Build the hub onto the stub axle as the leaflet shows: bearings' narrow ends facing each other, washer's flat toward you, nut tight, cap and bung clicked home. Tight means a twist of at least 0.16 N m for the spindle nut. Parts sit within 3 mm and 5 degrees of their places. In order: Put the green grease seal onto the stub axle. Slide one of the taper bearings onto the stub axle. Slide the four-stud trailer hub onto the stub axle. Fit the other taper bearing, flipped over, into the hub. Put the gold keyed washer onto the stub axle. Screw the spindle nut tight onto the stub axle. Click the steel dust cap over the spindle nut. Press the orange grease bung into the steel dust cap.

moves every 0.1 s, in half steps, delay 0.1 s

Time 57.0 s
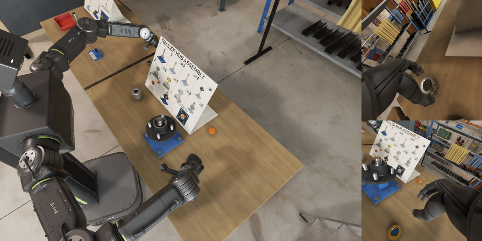C557 R495687322473594522563500578028t513519604i520560606m505560605r492533556l482533550e431647253 L464726512500600499400500498062t513498604i520423606m506423605r491467556l482468550e377657486

R497498499
hold
hold
hold
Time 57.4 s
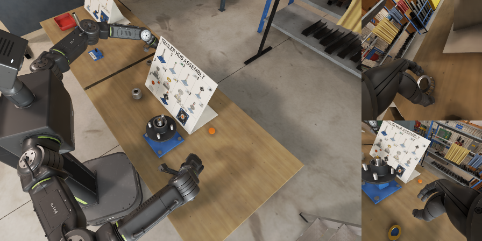C557 R495687322473594522563500578028t513519604i520560606m505560605r492533556l482533550e430647253 L465728512499600499400499499062t513498604i520423606m506423605r491467556l482468550e378658485

hold
Rt500497501i500503500m500503500 Lt500496500i500502500m500503500
Rt500491501i500509500m500508500 Lt500494500i500504500m500505500
Rt500486500i500514500m500514500 Lt500494500m500505500
Rt500485500i500515500m500515500 Lt500495500i500504500m500505500
Lt500495500i500504500m500505500
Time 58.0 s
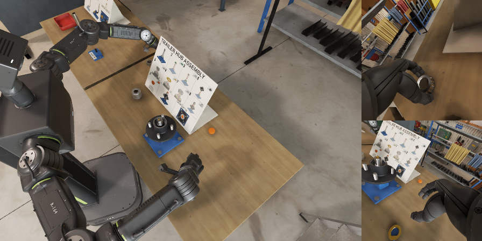C557 R495687322473594522563500578048t513509605i520570606m505570606r492533556l482533550e430647253 L465728512499600499400499499053t513493604i520427606m506428605r491467556l482468550e378658485

Lt500495500i500504500m500505500
Lt500495500i500504500m500505500
Lt500496500i500505500m500505500
Lt500496500i500505500m500505500
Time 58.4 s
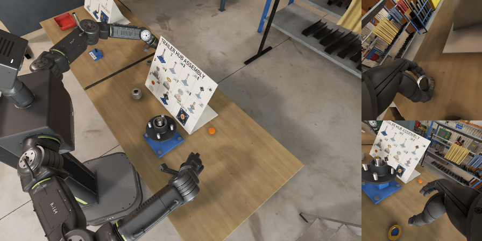C557 R495687322473594522563500578064t513501605i520578606m505578605r492533556l482533550e430647253 L465728512499600499400499499042t513487604i520432606m506434605r491467556l482468550e378658485

Lt500501500i500505500m499500500
Li500506500m500499500
Lt500498500i500501500m500501500
Lt500490499i499503499m500505499r500500499l501499499
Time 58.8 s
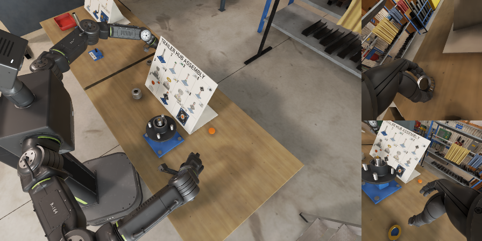C557 R495687322473594522563500578064t513501605i520578606m505578605r492533556l482533550e430647253 L465728512499600499400499499041t513489604i520437606m505434605r491467556l482468550e378658485

Lt501486498i499503499m500506499r500500497l501500498
R496498501501500502500 L497496499t500492499i499502499m500503499
R491496511503506514500 L497482499t500492499i500504499m500504499l501500498
R485492526506512530500 L497464499t500491499m500505499r500500498l501500498
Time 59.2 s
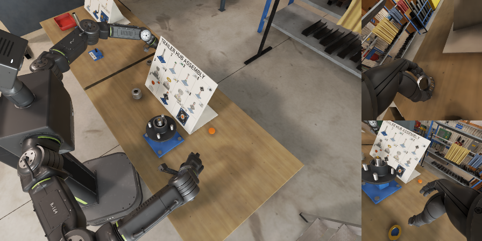C557 R495687322472593522563501577064t513501605i520578606m505578605r492533556l482533550e431647253 L464728512499600499400499499038t513486604i520436605m505435605r491467553l482467548e378658485

R479488539509520546500 L493440492497498499500t501490499i500505500r500500498e484466508
R474486549511524558500 L487422485491496499500t501489499i499506500m500506499r500500498l500500498
R468484555512530568500 L473406471485494499500t501488498m500507498r500500498l500500498
R465484560513532571500 L463394459481494500500t501486498i499507499m500508498r500500498
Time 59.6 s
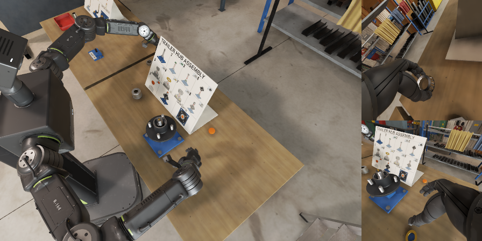C557 R490685330449580532570517569064t513501605i520578606m505578605r492533556l482533550e435645257 L463717510500600496400500497038t513486605i520436606m505436605r492467551l482467545e373652487

R464484563514532575500 L455386447477492499500t501485497i499508498r500500498l500499498
R462484563514532575500 L449382441475492500500r500499498
R462486563514532575500e517506520 L445380436473492501500
R460484564514534575500e513506515 L444380434473492501500i499507499l500499499e432480504
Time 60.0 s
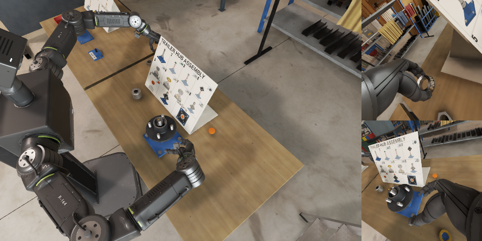C557 R484681341428549549569543558064t513501605i520578606m505578605r492533556l482533550e438646261 L455698500501599483400500492037t513486604i520437605m506436605r492466549l482466543e360647489

R459486562515534577500e509520509 L444380434473492501500e439482501
R458486563515534577500e505534503 L446382432473492501500r500499499
R458488563514534575500e501550497 L447386423473492501500
R458486563514534575500e496556495 L449396411472492503500e473504501
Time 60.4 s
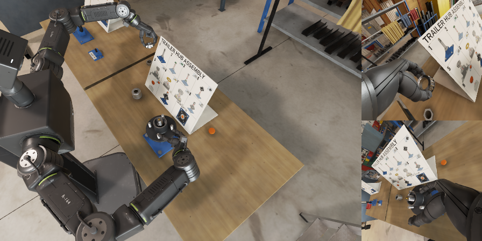C557 R477678353426511566555566550064t513501605i520578606m505578605r492533556l482533550e439650261 L447679489503595469401499487037t513486604i520437605m506436605r492465548l482466543e349645489

R458484563514534575500e494560494 L457410396472492503500e468504498
R456482563515534577500e492558494 L463428384473492503500e474500498
R456482563517534577500e490556495 L474450372473492501500
R458480563516534575500e488556496 L482470363473492501500
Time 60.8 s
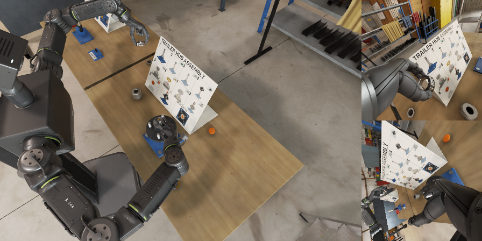C557 R470674364443476579532582548064t513501605i520578606m505578605r492533556l482533550e438660260 L441666471504590456402496483037t513486604i520437605m506436605r492465548l482466543e343646489

R461478561515532571500e492552501 L489486358473492501500r500499499l500499500
R468476557514530567500e496546506 L492494355472492499500
R475476551511524559500e499540509 L494498355472492499500
R482478540510520549500e501530510 L495498352470492499500
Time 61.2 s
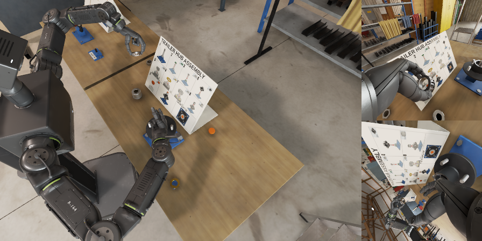C557 R466669374472453583507586551064t513501605i520578606m505578605r492533556l482533550e437668261 L440664447507582443403493478037t513486604i520437605m506436605r492464547l482465543e344646489

R487484525506514532500e500520506 L496500354471492501500
Re501508504 L499500353473492501500
L509496356473492501500
L522494358472492499500
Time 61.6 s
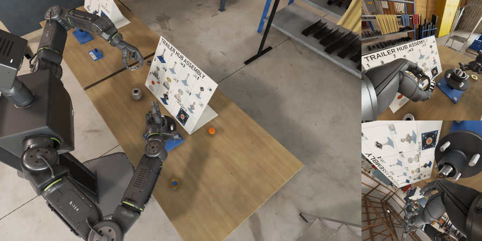C557 R465667378484447583498585553064t513501605i520578606m505578605r492533556l482533550e437670262 L440664423510573432404489475037t513486604i520437605m506436605r492464547l482465543e351640489

L544488365472492499500
L562486376472492499500
L579482394473494501500
L584480411475494500500e614460456
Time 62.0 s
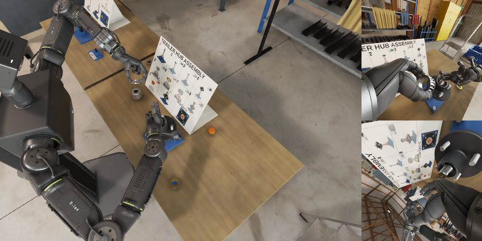C557 R465667378484447583498585553064t513501605i520578606m505578605r492533556l482533550e437670262 L448662404513563424405486472037t513486604i520437605m506436605r492464547l482465543e364633486

L578480432478494499500e596470458
L566482446483494499500
L543488465
hold
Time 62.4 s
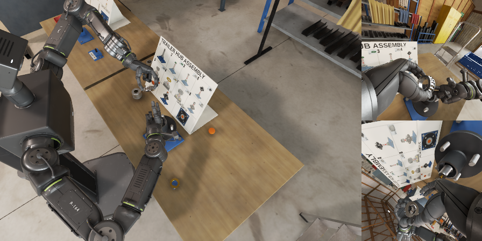C557 R465667378484447583498585553064t513501605i520578606m505578605r492533556l482533550e437670262 L460659393515554417406482471037t513486604i520437605m506436605r492464547l482465543e381627479

L506496494497498499500
hold
hold
Lt502485497m499508498
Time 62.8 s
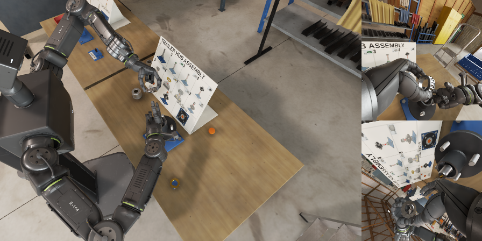C557 R465667378484447583498585553064t513501605i520578606m505578605r492533556l482533550e437669261 L462658391516553417406482471037t513486604i520437605m506436605r492464547l482465543e384626478

hold
hold
L496500501
hold
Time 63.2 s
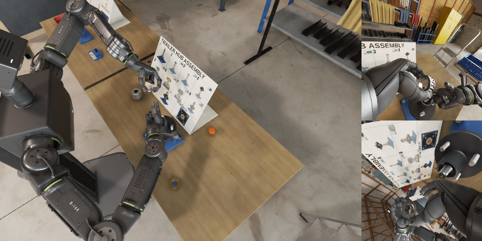C557 R465667378484447583498585553064t513501605i520578606m505578605r492533556l482533550e437669261 L462658391516553417406482471037t513486604i520437605m505436605r492464547l482465543e384626478

hold
hold
R493486517 L498498501
R489474535e521504527
R487466549e527510535
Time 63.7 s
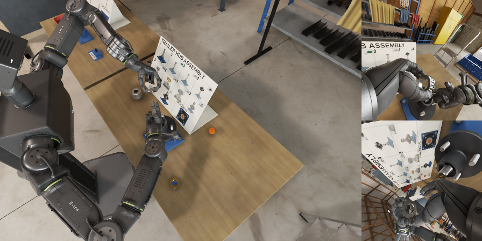C557 R465666379484447583498585553064t513501605i520578606m505578605r492533556l482533550e438669263 L462658391516553417406482471037t513486604i520437605m505436605r492464547l482465543e384626478

R487468549
R490472541
R491478530501500497500
R494486519
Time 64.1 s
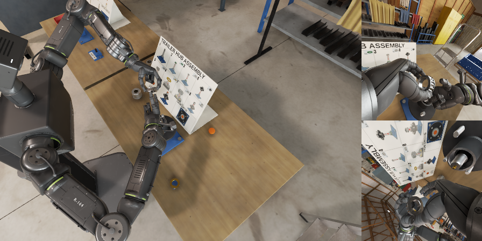C557 R463662386484447583498585553064t513501605i520578606m505578605r492533556l482533550e442670267 L462658391516553417406482471037t513486604i520437605m505436605r492464547l482465543e384626478

hold
R497498503500500500500
hold
R497498499
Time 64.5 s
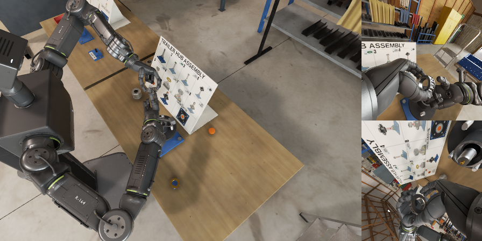C557 R463660388483447583499584554064t513501605i520578606m505578605r492533556l482533550e443669269 L462658391516553417406482471037t513486604i520437605m505436605r492464547l482465543e384626478

hold
Rt500503500i500496500m500495500
Lt500485497i500507499
Rt500503500m500495500
Rt500503500i500496500m500495500
Rt500503500i500496500m500495500
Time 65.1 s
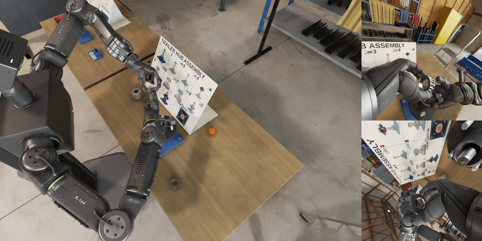C557 R463660388483447583499584554057t513504605i520574606m505573606r492533556l482533550e443669269 L462658391516553417406482471037t512486604i520437605m505436605r492464547l482465543e384626478

Rt499503500i500496500m500495500
Rt499503500i500496500m500495500
Rt500503500i500496500m500495500
Rt500503500i500496500m500495500
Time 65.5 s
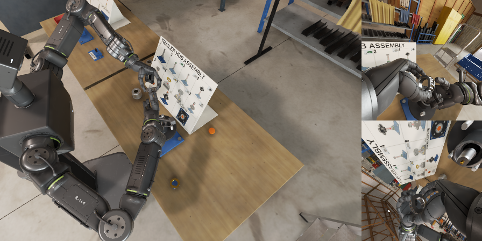C557 R463660388483447583499584554048t512507605i520569606m505567606r492533556l482533550e443669269 L462658391516553417406482471037t512486604i520437605m505436605r492464547l482465543e384626478

Rt500503500i500495500m500500499
Rt500504500i500495500
Rt500504500i500500499
Rt500504499
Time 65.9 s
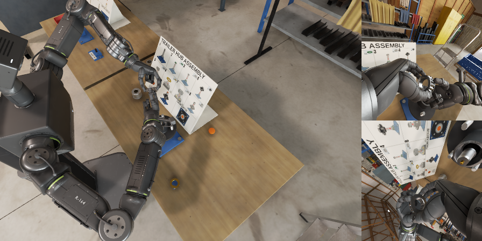C557 R463660388483447583499584554042t513511605i520566606m505566605r492533556l482533550e443669269 L462658391516553417406482471037t512486604i521437605m505436605r492464547l482465543e384626478

Rt500500499i500498500
Rt500505499i499494500m500497500r500500499
Rt501510499i499491499m500494499r500500497l500500498
Rt501514499i499490499m500492499
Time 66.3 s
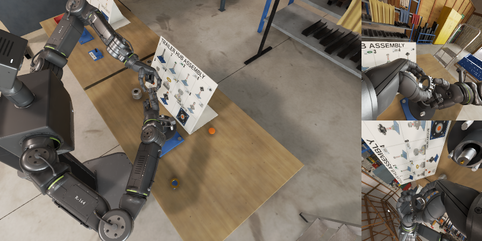C557 R463660388483447583499584554040t513513604i520566605m505566605r492533555l482533549e443669269 L462658391516553417406482471037t512486604i521437605m505436605r492464547l482465543e384626478

Rm500494499l501500498
Rt501515498i499489499m500493499r500500498l501501498
Ri499489498r500500498
Rr500500498l500500498
Rr500500498l500500498
hold
Rr500500498l500500498 Lt502485497i498507499
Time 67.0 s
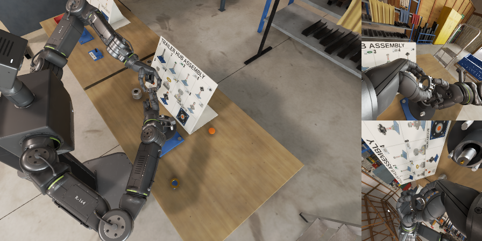C557 R463660388483447583499584554038t513513605i520565605m505564605r492533550l482534545e443669269 L462658391516553417406482471037t512486604i521437605m505436605r492464547l482465543e384626478

Lt502489498i499506499m500506498
R497500499 L498500501t500496500i500502500m500502500
R497502499r500501499l500501499 L498502501t500501500i501500500m500499500
Li500498500
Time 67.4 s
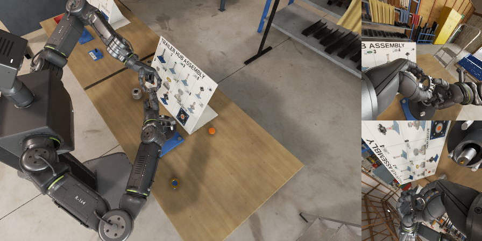C557 R463660388483447583499584554038t513513605i520565605m505564605r492533549l482534544e443669269 L462658391516553417406482471039t513487605i521436605m505436605r492464547l482465543e384627478

Lt500501500i500498500m500498500
Lt500502500i500497500m500497500
R498498501r500501499l500501499 Lt500505500i500494500m500494500r500501501l500501501
Lt500509500i500490500m500490500r500502503
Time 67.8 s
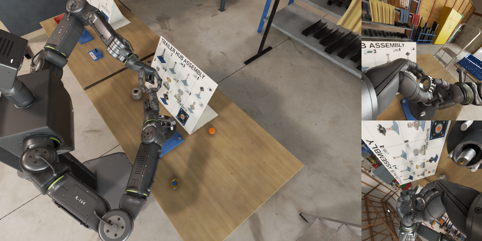C557 R463661388483447583499584554038t512513605i520565605m505564605r492534548l482535543e443669269 L462659391516553417406482471043t513489605i521434605m505433605r492464547l482465543e384627478

R499498498 L497496503r500501505l500502504
R500504487 L492482521i499495500r500501504l500501503
R503512476499498496500r500501499e488516489 L488468546l501501505
R504512473494492483500e489520493 L482458571504504499500r500500502
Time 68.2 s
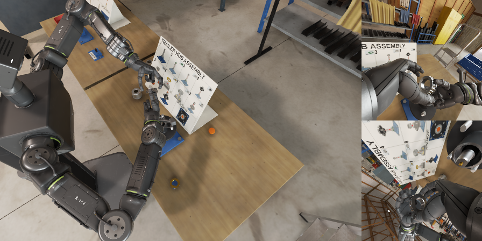C557 R463662387483447583499584554038t512513605i520564605m505564605r492535547l482535542e442670268 L462657394516553417406482470060t512497605i520425606m505424605r492466552l482467547e381627479

R506510479489484468500 L478458587509510497500r500500502l501501503
R508506485484476453500 L473472604517518494500
R510508486481472443500 L470492613523526492500r500500502l500500501
R510508486479468435500 L466514619529530492500
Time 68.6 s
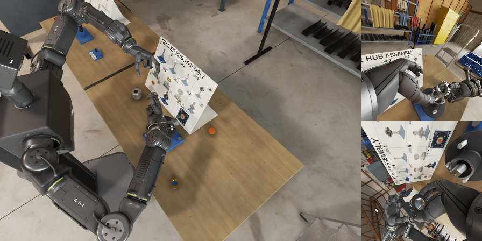C557 R464664383463460584513587548038t512513605i520564605m505564605r492536547l482535542e443671269 L458652411511559420404487477061t513497605i520424606m505424605r492466554l482468550e370632485

R510508486477466432500 L463530618533532491500r500500502
R510508486475464430500 L463540616533534491500e447542518
R510508484474464429500 L464548613533534491500e454538513
R508508485474464429500 L464550613533534491500e459532509
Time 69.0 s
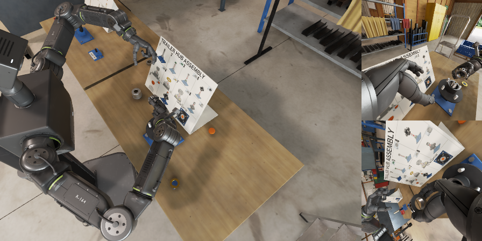C557 R465667381436491577538583541038t512513605i520564605m505564605r492536547l482535542e446666273 L452658431501572431400495493061t513497605i520424606m505424605r492466556l482467550e360640488

R506508487476464428500e521456525 L464552613533534491500e465530508
R504508488476464428500e518452523 L463552611535534491500e468524504
R504508488476464428500e515454520 L463552611535532491500
R503508489474466429500e513460519 L463550609535532491500
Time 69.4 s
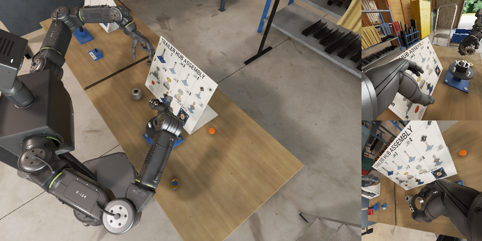C557 R466670378426530560561568541038t512513605i520564605m505564605r492536547l482535542e449659276 L446667450494584446401500512061t513497605i520424606m505424605r492466556l482467550e353644489

R503508489475466430500e513460519 L464550607534532493500
R501510489474464429500 L465546598532530494500
R501510489476464428500 L470540586528526495500
R499510490476464428500e503456508 L479524558518518496500
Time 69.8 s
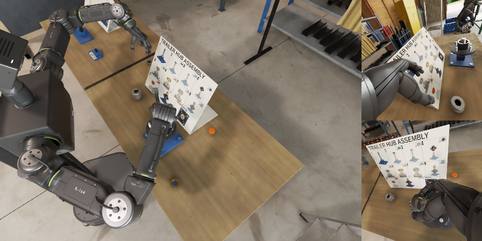C557 R467672376434562542575548545038t512513605i520564605m505564605r492536547l482535542e451654278 L441675466490592461404501527061t513497605i520424606m505424605r492466556l482467550e350647490

R497512491477464430500e499446504 L489512529
R495514491477464430500e497446505
R495516491475464430500e499464504
R494516496477466432500t503515498i499490499m500493498e501476508 L499498498502500499500
